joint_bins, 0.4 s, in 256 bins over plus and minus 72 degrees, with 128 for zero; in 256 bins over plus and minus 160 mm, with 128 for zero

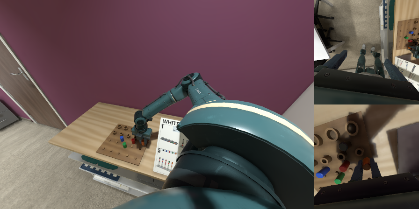R joints 84 61 -122 102 77 -55 117, 397 -328 47, 1 0 -100, -94 -35 -1, 21. L joints 125 38 -97 105 -60 97 -113, 393 140 443, 0 0 -100, 0 -100 0, 110. Torso joints 486. Base. Head -52 36. Camera 83 -69 629, 50 -64 -59, -79 -62 0

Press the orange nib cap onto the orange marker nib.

148 142 137 145 139 103 124 27 127 128 128 129 127 127 128 255 132 128 128 128 128 128
